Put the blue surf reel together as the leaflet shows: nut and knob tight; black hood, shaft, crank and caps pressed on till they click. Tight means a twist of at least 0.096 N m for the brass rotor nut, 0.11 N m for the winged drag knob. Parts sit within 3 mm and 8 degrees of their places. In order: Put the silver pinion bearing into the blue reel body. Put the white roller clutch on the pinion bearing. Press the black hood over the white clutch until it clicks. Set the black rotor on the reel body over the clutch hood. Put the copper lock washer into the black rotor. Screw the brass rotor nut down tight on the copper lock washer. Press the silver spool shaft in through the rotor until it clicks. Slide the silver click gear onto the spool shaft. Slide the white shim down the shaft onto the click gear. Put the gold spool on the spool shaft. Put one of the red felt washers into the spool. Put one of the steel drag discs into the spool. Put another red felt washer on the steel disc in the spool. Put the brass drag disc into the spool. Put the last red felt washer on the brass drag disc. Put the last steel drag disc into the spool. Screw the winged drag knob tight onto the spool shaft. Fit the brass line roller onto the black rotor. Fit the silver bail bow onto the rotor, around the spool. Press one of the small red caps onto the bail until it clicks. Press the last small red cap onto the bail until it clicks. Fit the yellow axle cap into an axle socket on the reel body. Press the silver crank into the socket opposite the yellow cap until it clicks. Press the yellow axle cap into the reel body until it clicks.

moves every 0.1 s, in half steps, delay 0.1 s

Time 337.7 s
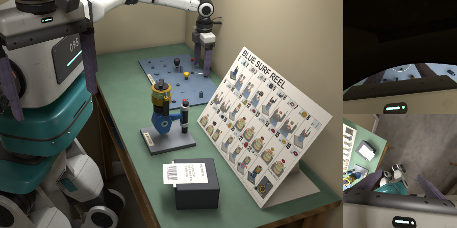C534 R452592392500600500422500438128e405560344 L538685604500600500531500405091e465601599

L497456494
L492438481
L485432462
L476434441
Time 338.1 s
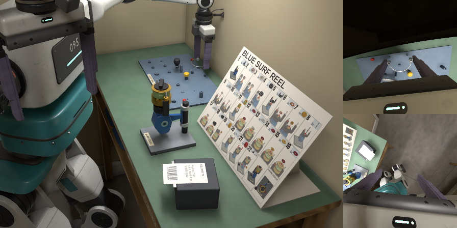C534 R452592392500600500422500438128e405560344 L537674601501600500531500405091e462600601

L472442428
L468450419498498502500
L467456415
L467460413
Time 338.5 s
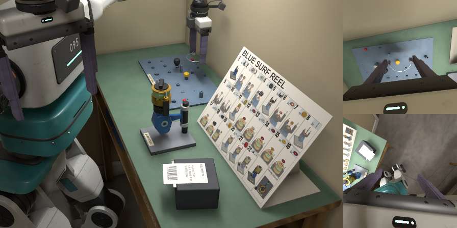C534 R452592392500600500422500438128e405560344 L530662585501600501531500405091e457599602

L466462411
L464464411498498500500
L464466411
L466466409
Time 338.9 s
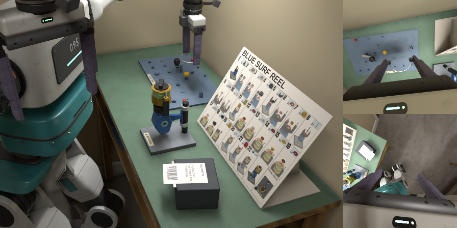C534 R452592392500600500422500438128e405560344 L522652563501600501533500405091e458598602

L466466409498500502500e532486486
L466466409e535480483
L466466409
L464466409498498502500
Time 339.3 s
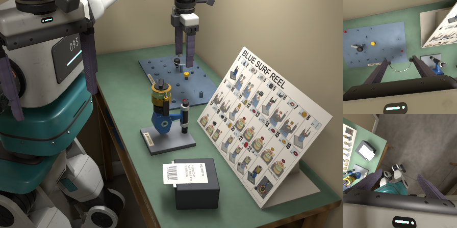C534 R452592392500600500422500438128e405560344 L514644543501600501533500406091e466594599

L464468409
L464468409
L466468409
L466470409e556462451
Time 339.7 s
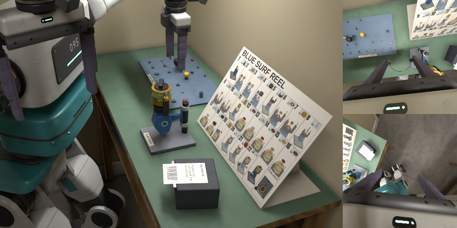C534 R452592392500600500422500438128e405560344 L507638526501600501534501406091e475590593

L464472407e554458445
L464474407498498500500e553458437
L466480409
L469488414
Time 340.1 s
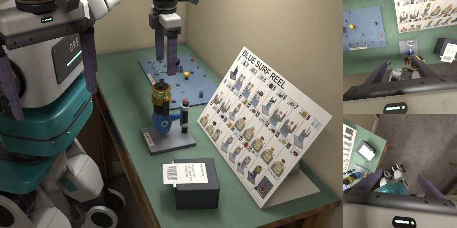C534 R452592392500600500422500438128e405560344 L498631503501600501535501406091e491579575

L471498422
L478514441
L487528462
L492528481498498500500
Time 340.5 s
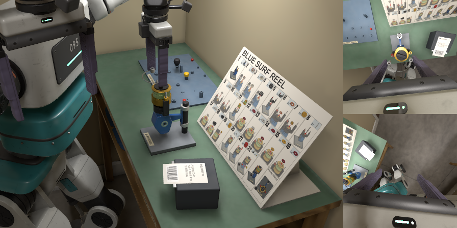C534 R451592392500600500422500438128e405560344 L493633490501600501535501406091e497576565

L497520494
L500510498
hold
hold
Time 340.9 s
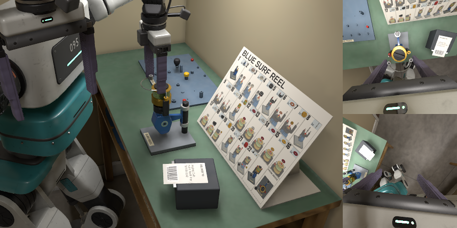C534 R452592392500600500422500438128e405560344 L493637488501600500535500406091e498577563

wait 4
L502500502
L507500503
L509502504
L511502504
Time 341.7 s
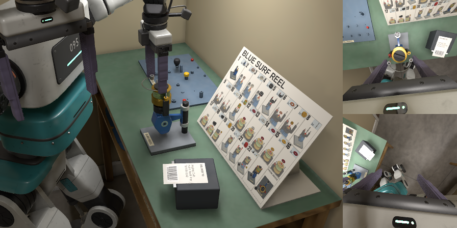C534 R452592392500600500422500438128e405560344 L494637489501600500535500406091e498578564

L511500504
L509500504500500502500
L509500504
L509500504
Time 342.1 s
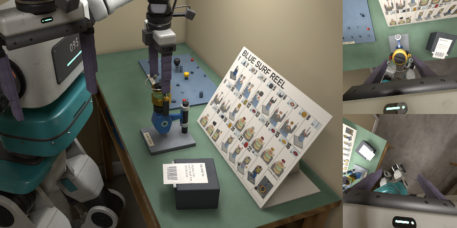C534 R452592392500600500422500438128e405560344 L496637490500600500535500406091e498578564

L507502503
L504506501
L502508500
L500508500
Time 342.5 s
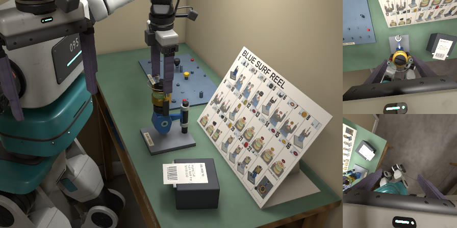C534 R452592392500600500422500438128e405560344 L497638490499600500535500406091e498579565

L500510500
L500512500
L498512500
L498510500
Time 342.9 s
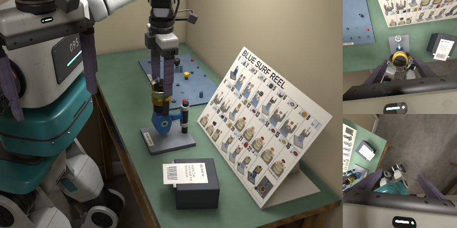C534 R452592392500600500422500438128e405560344 L497640490500600500535500406091e498580565

L500510500
L500510500
L500506500
hold
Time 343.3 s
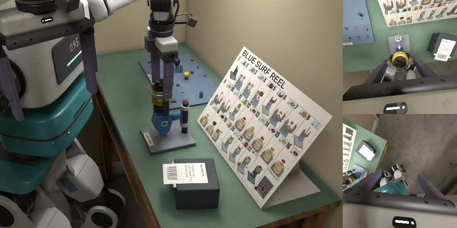C534 R452592392500600500422500438128e405560344 L497642490500600500535500406091e499581565

hold
L500500500500500500510
L500500500500500500508
hold
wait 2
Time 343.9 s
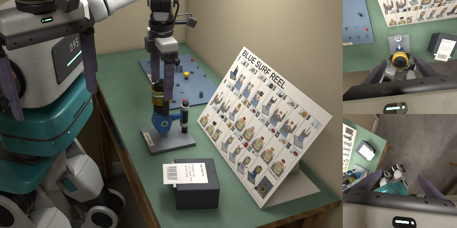C534 R452592392500600500422500438128e405560344 L497642490500600500535500406099e499581565

hold
L502490500
L504474501
L516472511
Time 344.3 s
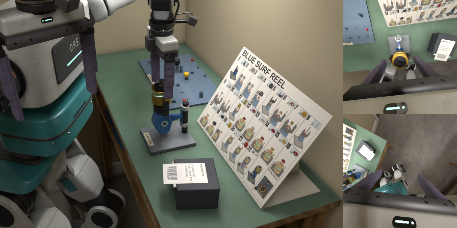C534 R452592392500600500422500438128e405560344 L497641490500600500535500406099e498581565

L537488523
L552512539500498500500e483512536
L560534558
L558548568500498500460
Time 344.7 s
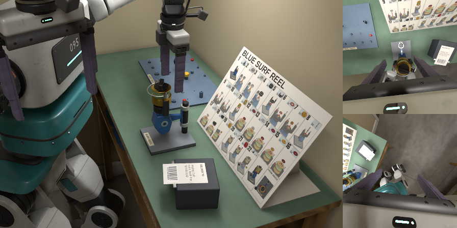C534 R452592392500600500422500438128e405560344 L508642499499600500536500407099e495583572

L549558574500498498460
L539564576500498498460
L529566578502496498500
L520570580502496498460
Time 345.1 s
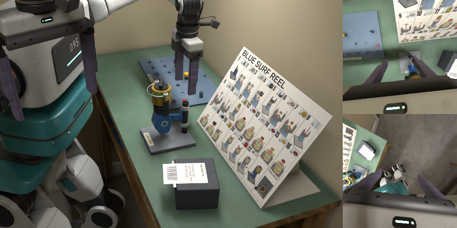C534 R452592392500600500422500438128e405560344 L517656516500600500538500408068e486592584

L509572580500498500460
L501572579500498500466
L496570576
L493564569502498498500
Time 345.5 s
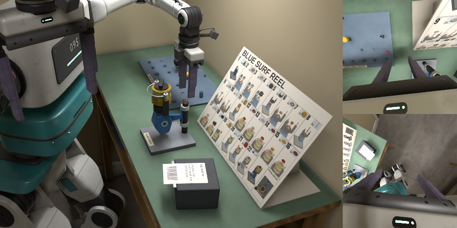C534 R452592392500600500422500438128e405560344 L518672534499600499539499408041e474599595

L493554558
L494542544502498500500
L500530531
L501518518
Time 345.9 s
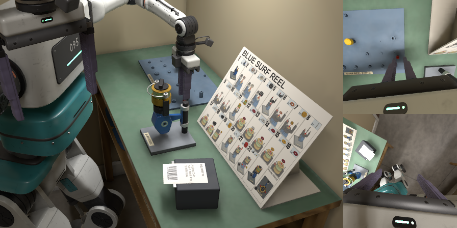C534 R452592392500600500422500438128e405560344 L517682544500600500541500409025e467601598

hold
hold
hold
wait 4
L500510500
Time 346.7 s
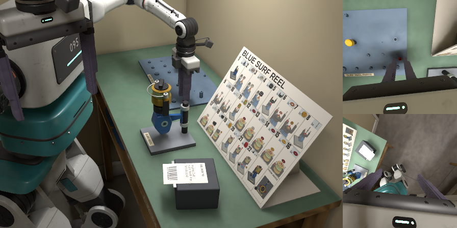C534 R452592392500600500422500438128e405560344 L517683545500600500541500409025e467601599

L500520498
L500522498
L500516500
hold
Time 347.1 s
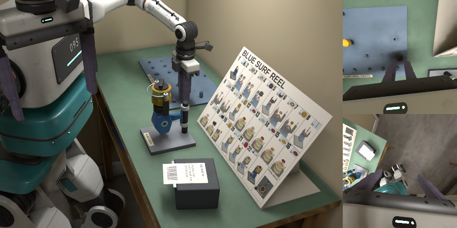C534 R452592392500600500422500438128e405560344 L517686545500600500541500409025e467602598

L500502500498500500475
hold
hold
hold
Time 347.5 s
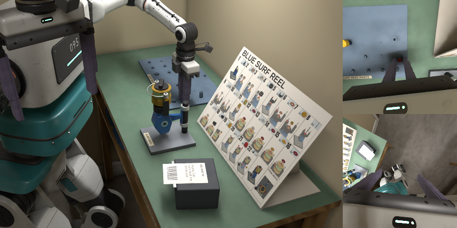C534 R452592392500600500422500438128e405560344 L517687545500600499541499409012e467602598

L500496500
L499476494502510500500
L499454484502524500500
Re500500500 L493436463500542500500e515482493
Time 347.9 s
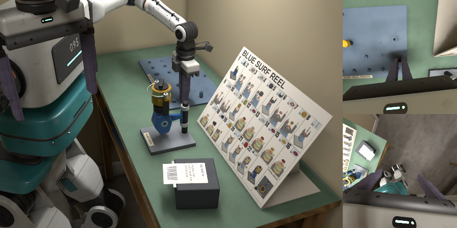C534 R452592392500600500422500438128e405560344 L517683544500600500535500406012e467601598

L487426445500558500500e524478487
L484422438500566500500e535480479
L479422433500568502500e540480476
L475422432500568502500e543476471
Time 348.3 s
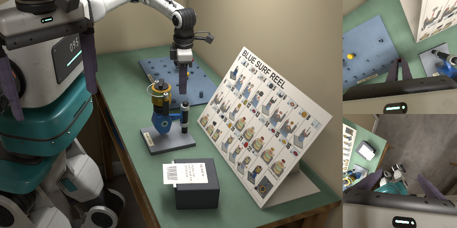C534 R452591392500600500422500438128e405559344 L514667531501600500491500400012e474596594

L471424432500568502500e543472469
L465426433500568502500e542468465
L463430434500568500500e543462457
L458432433500566500500
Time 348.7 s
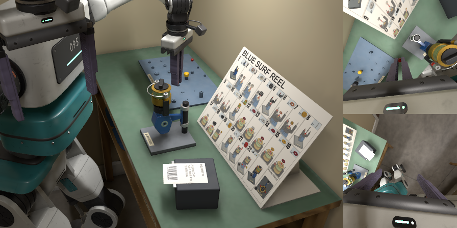C534 R452592392500600500422500438128e405560344 L507649516501600500441501419012e484589586

L457438435498564502500
L458452443498556502500
L462466452500544502500
L470484463500532502500
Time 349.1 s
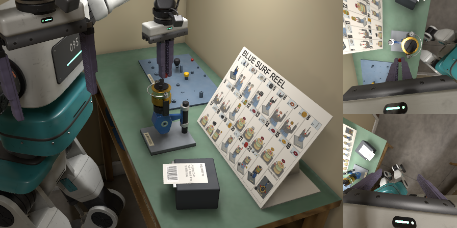C534 R452592392500600500422500438128e405560344 L497637503500600500411500454012e492582575

L481498473498522500500
L491504485498512500500
hold
hold
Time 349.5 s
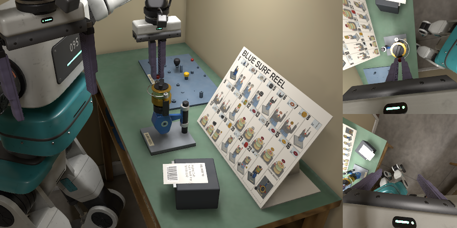C534 R452592392500600500422500438128e405560344 L494636498500600500405500468012e494581572

hold
hold
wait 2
L499500504
L497502507
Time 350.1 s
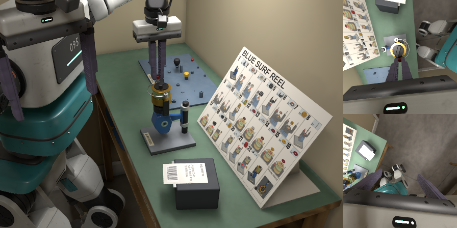C534 R452592392500600500422500438128e405560344 L494636498500600500405500467012e494581573

L498502509
L498504509
L499506504
L500506502
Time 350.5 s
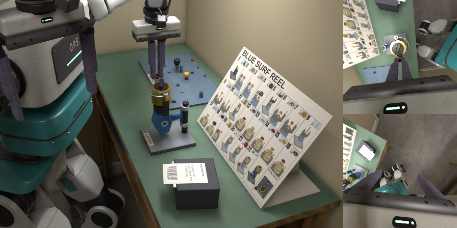C534 R452592392500600500422500438128e405560344 L493637500500600500406500467012e493582574

L500508500
L500510500
L500508500
hold
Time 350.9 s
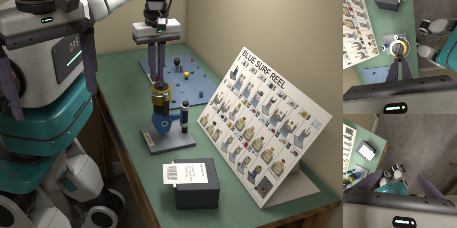C534 R452592392500600500422500438128e405560344 L493639500500600500405500467012e493583574

hold
L500500500
L500504500
L500506500
L500508500
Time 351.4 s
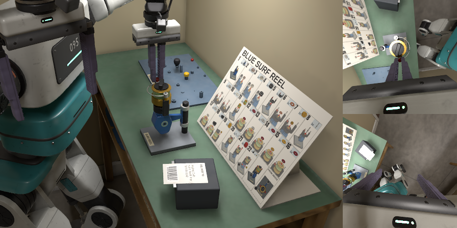C534 R451591392500600500422500438128e405560344 L493639500500600500405500467012e493583574

L502510500
L502510500
hold
L502504498
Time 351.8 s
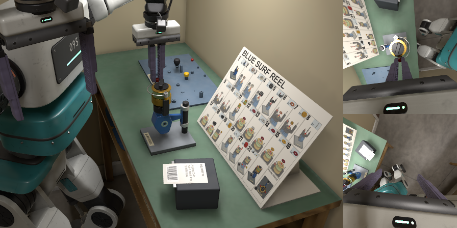C534 R451592392500600500422500438128e405560344 L493640500500600500405500467012e493584575

L502498498
hold
hold
hold
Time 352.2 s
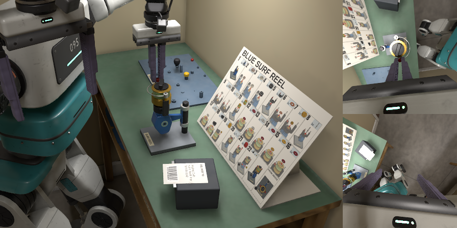C534 R452592392500600500422500438128e405560344 L493640500500600500405500467012e493584574

L500500500500500500510
L500500500500500500509
hold
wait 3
L501492504500498500500
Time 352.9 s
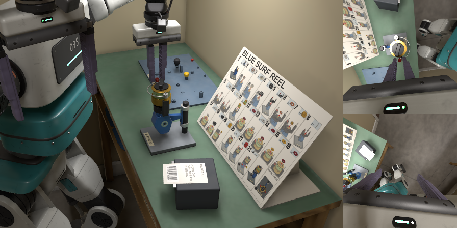C534 R452592392500600500422500438128e405560344 L493640500500600500405500467021e493584575

L502476510500496500500
L507474525500492500500
L513488548500488500500
L520504572500484500500e448516559
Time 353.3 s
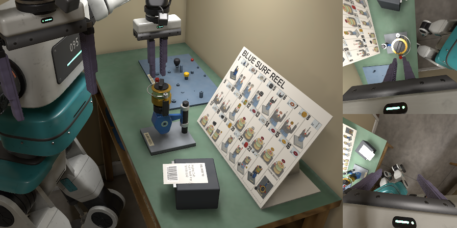C534 R452592392500600500422500438128e405560344 L494635504500600499407500463021e489584580

L523514587500480500500
L524522593500478500500
L525526597502478500500
L527528597502476500500
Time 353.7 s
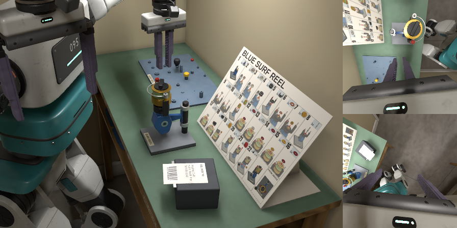C534 R452592392500600500422500438128e405560344 L500639524500600499414499449021e473591595

L526530595502476500500
L526530595502478500504
L526532595502478500500
L526532595502476500500
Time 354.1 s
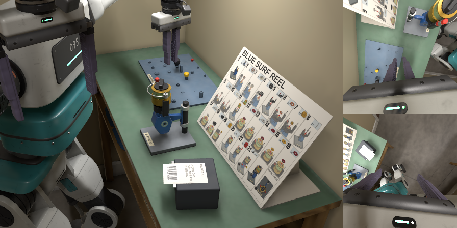C534 R452592392500600500422500438128e405560344 L505645543500600499423499436021e461596601

L526532593502476500500
L526534593502478500500
L526534593502478500500
L526534593502476498500
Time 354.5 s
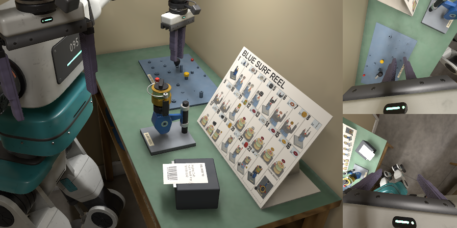C534 R452592392500600500422500438128e405560344 L511652564499600499436499423025e449599605

L528536592502476498500
L528536592502478500500e490506502
L526536593502478500500e498506500
L526538593502476498500e502502500
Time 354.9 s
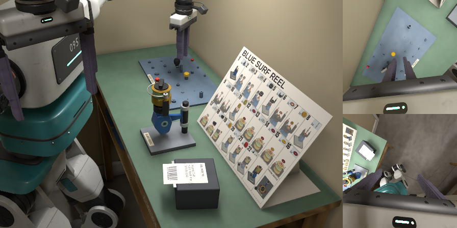C534 R452592392500600500422500438128e405560344 L517662587499600499452499412025e445600606

L528538592502476498500e510500498
L528538590502478500500
L527540588502478500500
L527540586502478498500
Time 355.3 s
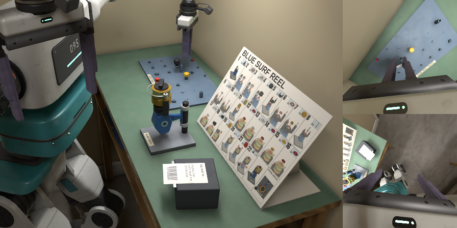C534 R452592392500600500422500438128e405560345 L523670608499600499469499405025e449600605

L529540584502478498500
L527538574502480498500e546500487
L522534559502484498500e544500487
L516526542502488498500e537502489
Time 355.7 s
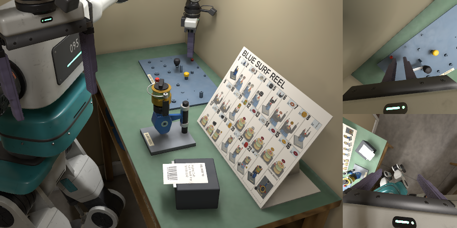C534 R452591392500600500422500438128e405560344 L527678624499600499483499401025e457600603

L513520526502492498500e527504491
L509512515502496500500e517502495
L503506506502498500500e506500499
hold
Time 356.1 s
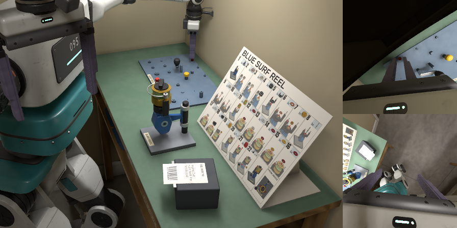C534 R452592392500600500422500438128e405560344 L530683632500600500490500401025e463601600

hold
hold
hold
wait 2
L502510500
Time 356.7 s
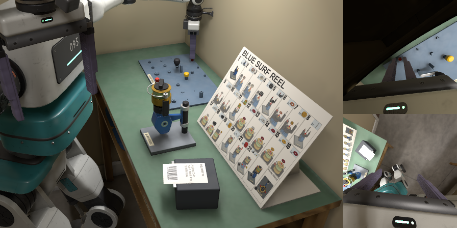C534 R452592392500600500422500438128e405560344 L530683631500600500490500400025e463601600

L502520498
L502520498
L500514500
L500506500
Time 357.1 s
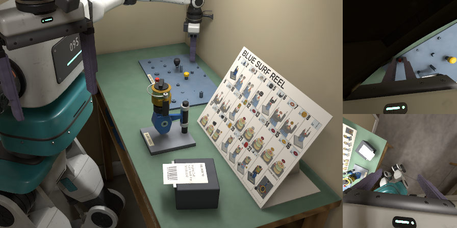C534 R452592392500600500422500438128e405560344 L530686631500600500490500400025e464602600

hold
L500500500500500500475
hold
hold
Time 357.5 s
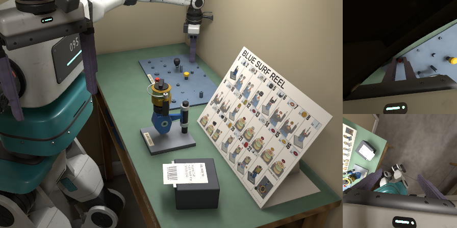C534 R452592392500600500422500438128e405560344 L530687631500600500490500400022e464602600

hold
L502498498500502500500
L500478492500504500500
L496454480500506500500
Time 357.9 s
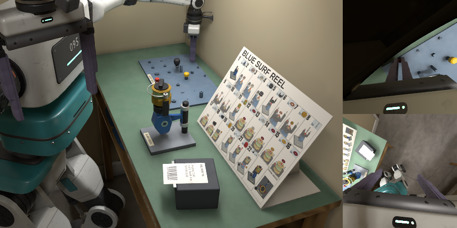C534 R452592392500600500422500438128e405560344 L530685630500600500489500401012e463601600

L490440459500512500500
L487434435498518500500
L485434421498520502500
L484436416498520502500
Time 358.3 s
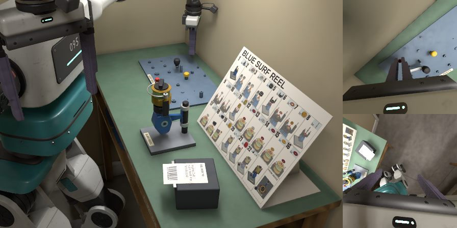C534 R451592392500600500422500438128e405559344 L528671617501600500477501403012e453599604

L483440412498520502500
L481444410498520502500
L482448408498522500500
L482452406498522502500
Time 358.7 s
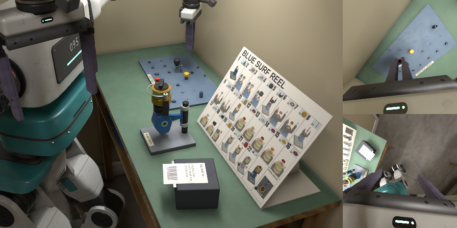C534 R452592392500600500422500438128e405559344 L524658598501600501461501408012e449599605

L481452404498520502500
L483454401496520503500
L481458400496522503500
L480460398498522502500
